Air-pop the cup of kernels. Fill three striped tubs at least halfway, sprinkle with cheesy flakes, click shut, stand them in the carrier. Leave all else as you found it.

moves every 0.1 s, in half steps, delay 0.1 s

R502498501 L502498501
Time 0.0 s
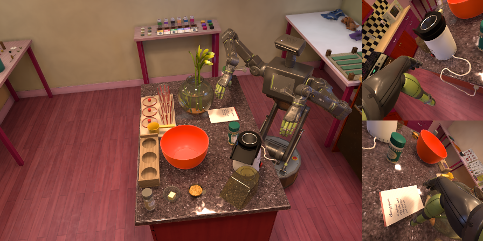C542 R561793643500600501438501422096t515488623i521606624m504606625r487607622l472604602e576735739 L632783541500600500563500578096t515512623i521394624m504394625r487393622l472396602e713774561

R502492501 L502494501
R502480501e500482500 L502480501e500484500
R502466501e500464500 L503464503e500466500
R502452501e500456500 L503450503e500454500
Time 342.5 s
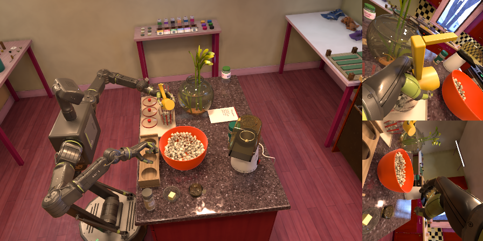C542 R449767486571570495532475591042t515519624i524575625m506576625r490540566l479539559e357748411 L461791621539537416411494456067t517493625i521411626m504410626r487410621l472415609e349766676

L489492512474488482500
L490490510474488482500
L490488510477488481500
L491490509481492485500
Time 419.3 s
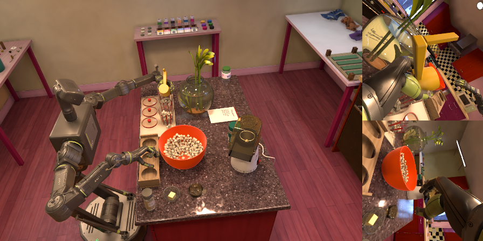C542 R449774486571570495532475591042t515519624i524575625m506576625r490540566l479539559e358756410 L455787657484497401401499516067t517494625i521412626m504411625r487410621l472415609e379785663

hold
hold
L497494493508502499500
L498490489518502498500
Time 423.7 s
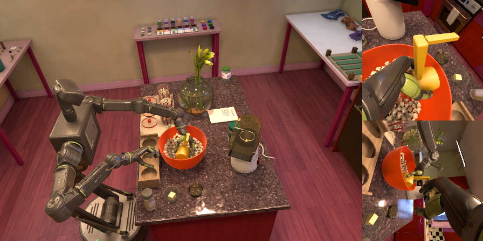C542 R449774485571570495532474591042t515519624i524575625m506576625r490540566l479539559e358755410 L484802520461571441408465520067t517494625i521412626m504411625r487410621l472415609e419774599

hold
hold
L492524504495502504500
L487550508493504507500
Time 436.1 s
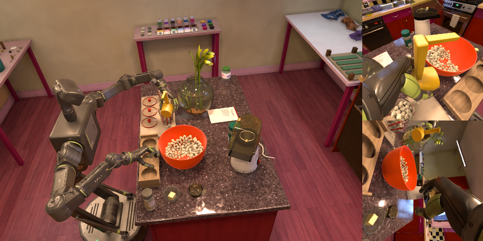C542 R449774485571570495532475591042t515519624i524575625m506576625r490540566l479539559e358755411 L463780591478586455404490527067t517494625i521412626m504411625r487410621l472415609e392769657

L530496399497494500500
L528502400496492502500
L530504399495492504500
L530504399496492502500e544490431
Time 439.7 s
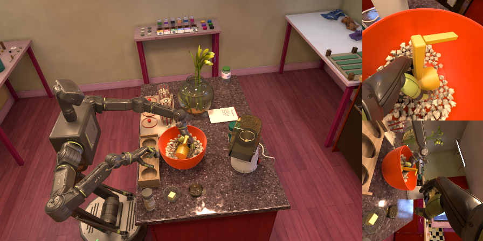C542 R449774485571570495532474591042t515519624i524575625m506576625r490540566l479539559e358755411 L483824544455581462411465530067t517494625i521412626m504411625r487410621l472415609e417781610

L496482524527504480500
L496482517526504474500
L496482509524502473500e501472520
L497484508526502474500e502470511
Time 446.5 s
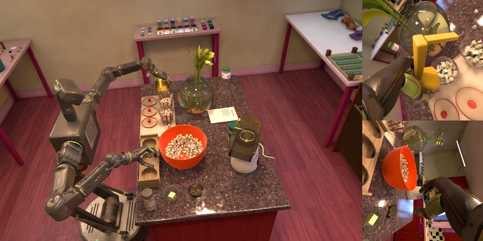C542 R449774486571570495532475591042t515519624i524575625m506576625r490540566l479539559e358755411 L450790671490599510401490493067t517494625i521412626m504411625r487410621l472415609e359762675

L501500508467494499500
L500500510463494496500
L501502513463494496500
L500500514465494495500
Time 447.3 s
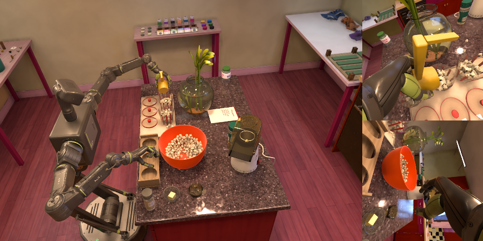C542 R449774486571570495532475591042t515519624i524575625m506576625r490540566l479539559e358755411 L451792674495592461401491489067t517494625i521412626m504411625r487410621l472415609e358763675

L499502516465494495500
L499500516465494495500
L497500515466494493500
L497500515466494493500
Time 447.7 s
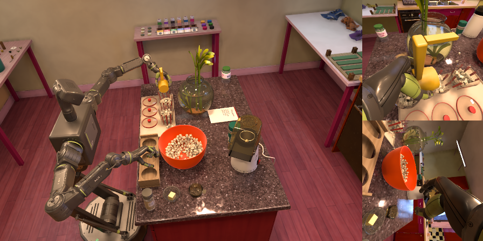C542 R449774486571570495532475591042t515519624i524575625m506576625r490540566l479539559e358755411 L452792677501578437401491487067t517494625i521412626m504411625r487410621l472415609e359765674

L496498517464492492500
L494498515465492490500
L494498515465494490500
L494496515465494490500
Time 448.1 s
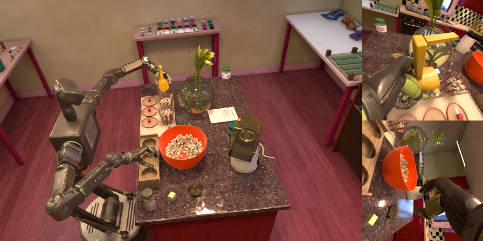C542 R449774486571570495532475591042t515519624i524575625m506576625r490540566l479539559e358755411 L452792680509559419402493484067t517494625i521412626m504411625r487410621l472415609e361767674

L494496515464494492500
L495494514465494490500
L495492514465494490500e522532486
L492492514465494490500e523536484
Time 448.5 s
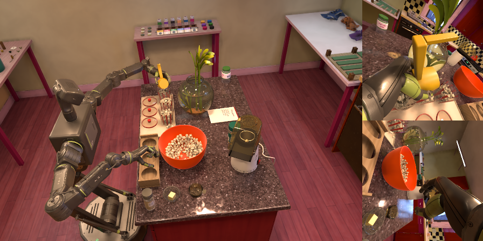C542 R449774486571570495532475591042t515519624i524575625m506576625r490540566l479539559e358755411 L451791684516534407402495481067t517494625i521412626m504411625r487410621l472415609e366772672

L491492513466494489500e522532486
L492488511466494489500
L494490508472496490500
L495490504482496495500
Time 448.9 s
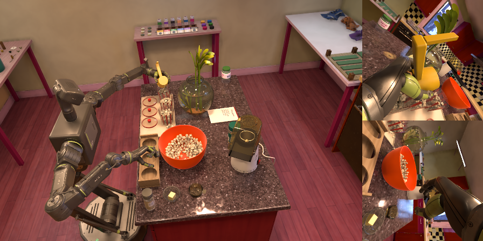C542 R449774486571570494532475591042t515519624i524575625m506576625r490540566l479539559e358755411 L451788687523508403403498477067t517494625i521412626m504411625r487410621l472415609e370778670

L497492500490498498500
hold
L498496496
hold
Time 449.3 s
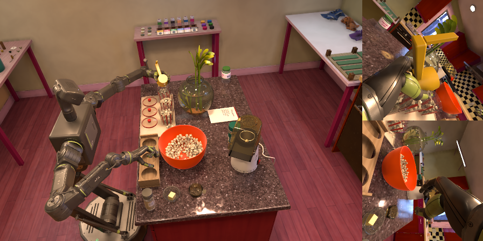C542 R449774486571570495532475591042t515519624i524575625m506576625r490540566l479539559e358755411 L450787688524498403403498476067t517494625i521412626m504411625r487410621l472415609e372780669

hold
hold
hold
hold
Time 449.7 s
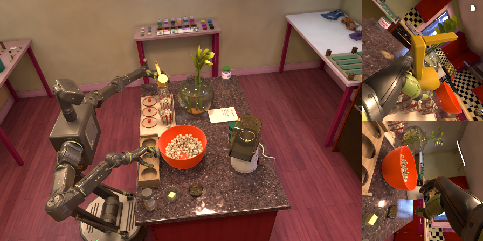C542 R449774486571570495532475591042t515519624i524575625m506576625r490540566l479539559e358755411 L450787688524498403403498476067t517494625i521412626m504411625r487410621l472415609e372780669

hold
hold
hold
L498494496509502501500
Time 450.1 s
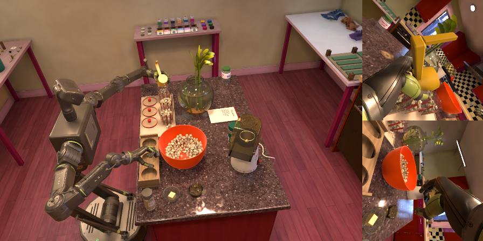C542 R449774486571570495532475591042t515519624i524575625m506576625r490540566l479539559e358755411 L450787688524498403403498476067t517494625i521412626m504411625r487410621l472415609e372780669

L499494492518502503500
L498492489527504507500e481494509
L498490489533506509500e487490505
L499490487536506511500e485486507
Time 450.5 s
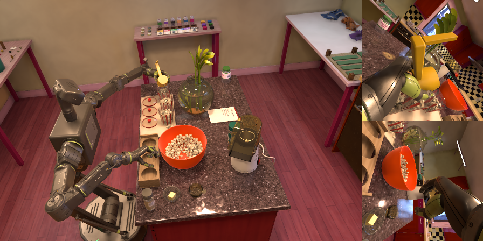C542 R449774486571570495532475591042t515519624i524575625m506576625r490540566l479539559e358755411 L450787687522510403403498478067t517494625i521412626m504411625r487410621l472415609e369779670

L500490486538504509500
L500488486536504508500
L499490487535506510500
L499490487535506510500
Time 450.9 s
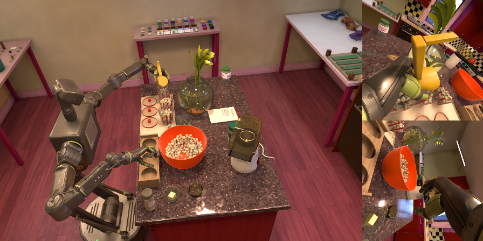C542 R449774486571570494532475591042t515519624i524575625m506576625r490540566l479539559e358755411 L451787685517538409402497481067t517494625i521412626m504411625r487410621l472415609e366775672

L500492486538506509500
L500492483538506509500
L500490483536506508500
L500490483535504510500
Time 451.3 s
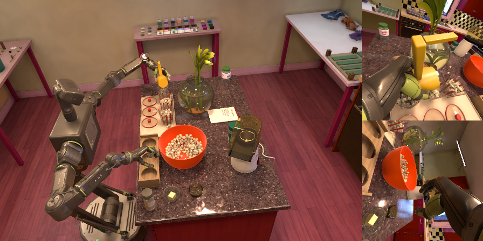C542 R449774486571570494532475591042t515519624i524575625m506576625r490540566l479539559e358755411 L451786683509562422401495484067t517494625i521412626m504411625r487410621l472415609e363771673

L500492483535504510500
L500492478533506509500
L500490468530508506500
L499488438521510505500
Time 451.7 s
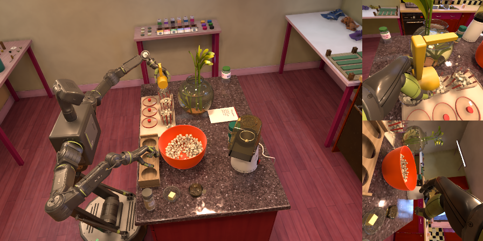C542 R449774486571570494532475591042t515519624i524575625m506576625r490540566l479539559e358755411 L451786680502580441401492486067t517494625i521412626m504411625r487410621l472415609e362769674

L499484411510512502500
L497484396504514501500
L499482390501514498500
L500484388500514500500e506498499
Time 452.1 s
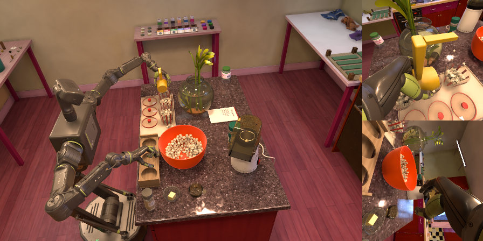C542 R449774486571570494532475591042t515519624i524575625m506576625r490540566l479539559e358755411 L451784663495586450401491494067t517494625i521412626m504411625r487410621l472415609e360768674

L499484390500514500500e514494498
L499482390500514500500e522502493
L499484390502514501500e534506490
L502486389502512501500
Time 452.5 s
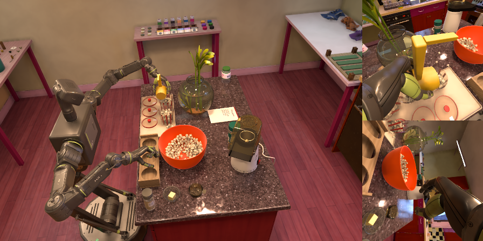C542 R449774486571570495532475591042t515519624i524575625m506576625r490540566l479539559e358755411 L450781639490587452401491504067t517494625i521412626m504411625r487410621l472415609e362768674

L507488393500512500500
L517492395499508502500
L531498397498502503500
L538502397497500505500
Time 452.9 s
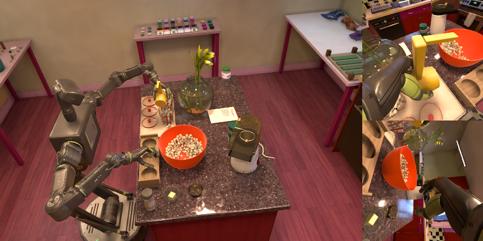C542 R449774486571570494532475591042t515519624i524575625m506576625r490540566l479539559e358755411 L452779616485587453401489512067t517494625i521412626m504411625r487410621l472415609e373770669

L539502398497500505500
L540502398497500505500
L540502401497500505500e568496445
L540502401497498505500
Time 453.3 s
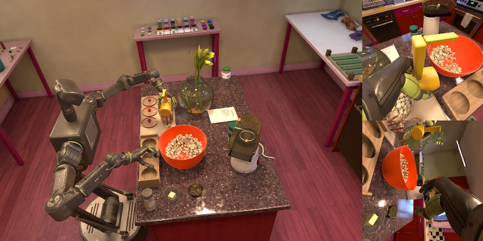C542 R449774485571570495532475591042t515519624i524575625m506576625r490540566l479539559e358755411 L461780593481585452402486513067t517494625i521412626m504411625r487410621l472415609e390771659

L538502400498498503500
L538504400499500504500
L540502401497500505500
L538504400497498505500
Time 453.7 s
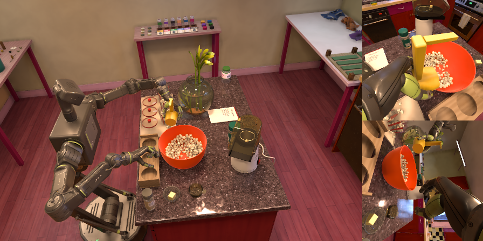C542 R449774485571570495532475591042t515519624i524575625m506576625r490540566l479539559e357755410 L470781571478584450403482513067t517494625i521412626m504411625r487410621l472415609e404770644

L538504400497498505500
L540502401498500503500e540480411
L534502409498500503500e535478412
L519500445e520488443
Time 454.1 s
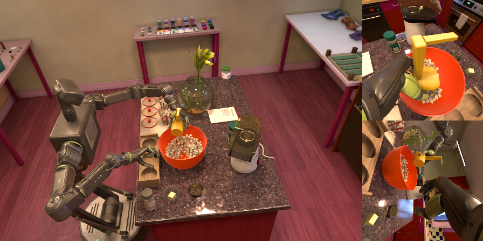C542 R449774485571570495532475591042t515519624i524575625m506576625r490540566l479539559e357755410 L479782549474582449403478513067t517494625i521412626m504411625r487410621l472415609e415767625

Le508498479
L498496506
hold
hold
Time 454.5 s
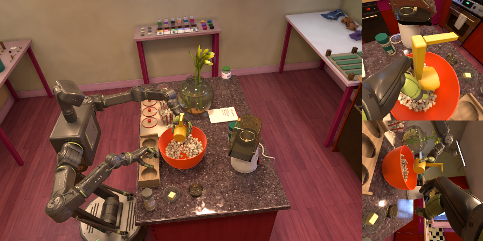C542 R449774485571570495532474591042t515519624i524575625m506576625r490540566l479539559e358755411 L482783541474581448404477513067t517494625i521412626m504411625r487410621l472415609e417766618

hold
hold
L514500459498500503500
L532504420498500506500
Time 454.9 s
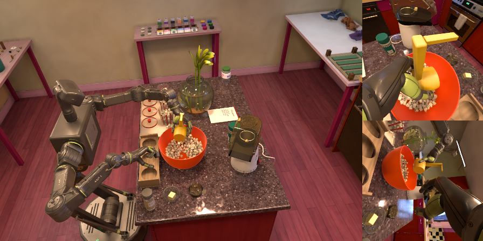C542 R449774485571570495532474591042t515519624i524575625m506576625r490540566l479539559e357755411 L482783541474581448403477513067t517494625i521412626m504411625r487410621l472415609e417766618

L530516409497500508500
L519534423496500509500
L500562454492502514500
L481586482489504519500
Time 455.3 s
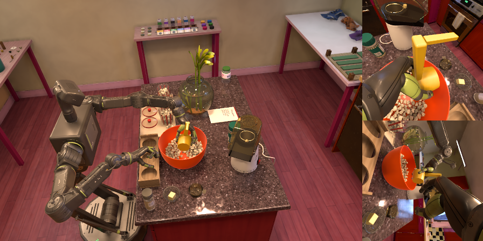C542 R449775485571570495532474591042t515519624i524575625m506576625r490540566l479539559e358755411 L488787524469578446405471514067t517494625i521412626m504411625r487410621l472415609e420764598

L476592500487504518500
L477582506490504515500
L478568507491504513500e491540509
L477556508490504510500
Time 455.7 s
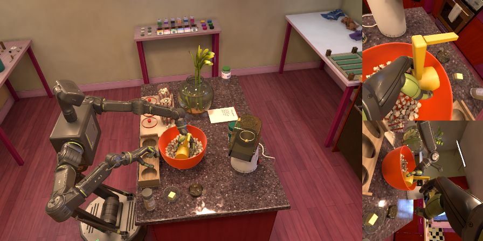C542 R449774486571570495532475591042t515519624i524575625m506576625r490540566l479539559e358755411 L484805522457569442410460519067t517494625i521412626m504411625r487410621l472415609e419776597

L480548515493502507500
L478548524495502507500
L478540528499502504500
L478534536504502505500
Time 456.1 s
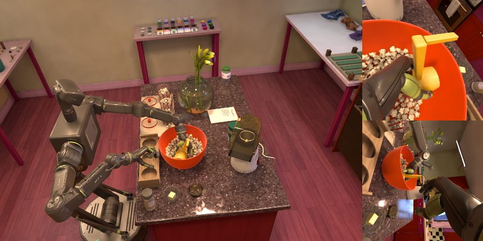C542 R449774485571570495532474591042t515519624i524575625m506576625r490540566l479539559e357755411 L480817524451563439414456524067t517494625i521412626m504411625r487410621l472415609e417784601

L474520540510504502500
L473510545516508501500
L481500548519512501500
L486498551518516503500
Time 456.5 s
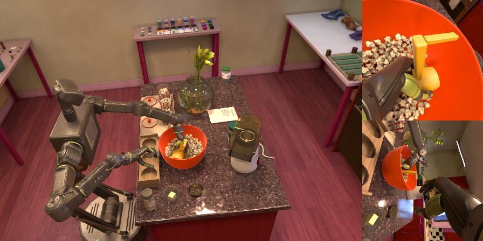C542 R449774485571570495532474591042t515519624i524575625m506576625r490540566l479539559e357755411 L475823532448566445415452523067t517494625i521412626m504411625r487410621l472415609e416788608

L492498550514518505500
L498498552513520506500
L502492546516518501500
L504488537521516495500
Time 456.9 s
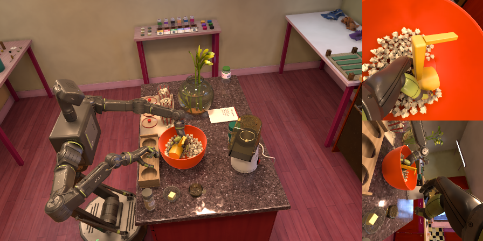C542 R449774485571570495532474591042t515519624i524575625m506576625r490540566l479539559e357755411 L473823544440569460420447528067t517494625i521412626m504411625r487410621l472415609e417783609

L505484528524514487500
L505482521525510478500
L505482513524508473500e501478516
L504482508522508472500e501476516
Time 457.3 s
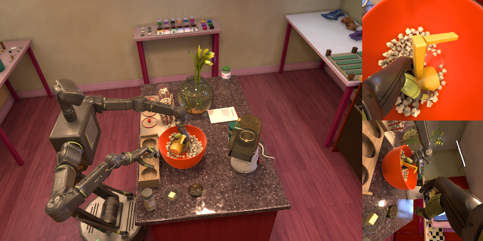C542 R449774485571570495532474591042t515519624i524575625m506576625r490540566l479539559e357755410 L475820550444580479418449527067t517494625i521412626m504411625r487410621l472415609e418778609

L504486508524508473500
L505490506526506474500
L507490505527504475500
L507490505526502477500
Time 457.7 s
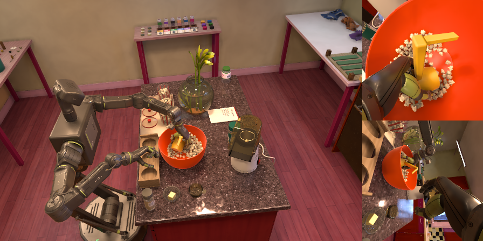C542 R449774485571570495532474591042t515519624i524575625m506576625r490540566l479539559e357755411 L477819553461592498410462523067t517494625i521412626m504411625r487410621l472415609e418774612

L507492505528498481500
L508490506530496485500
L510486507532494489500
L511480508532492489500
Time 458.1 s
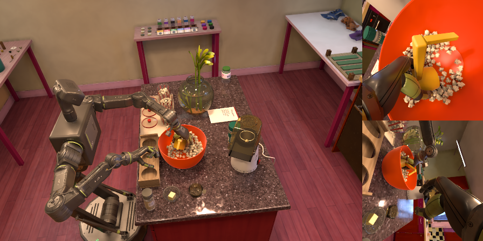C542 R449774485571570495532474591042t515519624i524575625m506576625r490540566l479539559e357755411 L480817554475595518405472516067t517494625i521412626m504411625r487410621l472415609e419770608

L513466506529494486500
L513454506528496485500
L508446503530498485500
L502444497531502483500
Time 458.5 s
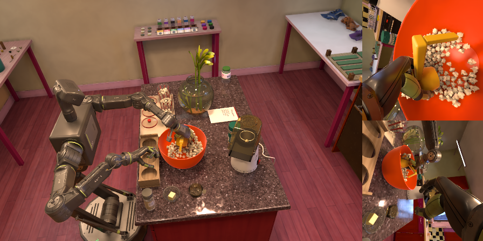C542 R449774485571570495532474591042t515519624i524575625m506576625r490540566l479539559e358755411 L484811556483591538402479505067t517494625i521412626m504411625r487410621l472415609e420764600

L499444492531504483500
L497448490532506486500e495464455
L497456493527506490500
L498466496519504491500
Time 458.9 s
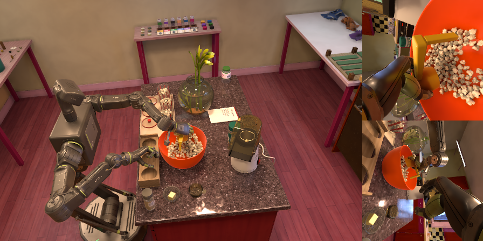C542 R449774485571570495532475591042t515519624i524575625m506576625r490540566l479539559e358755411 L485799555494580560401490504067t517494625i521412626m504411625r487410621l472415609e419756591

L499482502511502495500
L498492503504500498500
hold
hold
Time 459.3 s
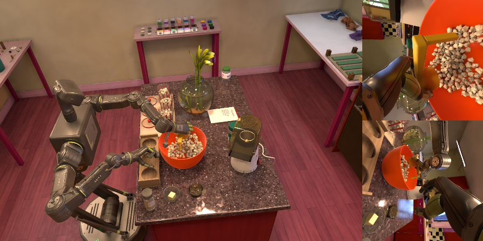C542 R449774485571570495532474591042t515519624i524575625m506576625r490540566l479539559e358755411 L485794555498574567400494505067t517494625i521412626m504411625r487410621l472415609e418754588

L497498500
hold
hold
hold
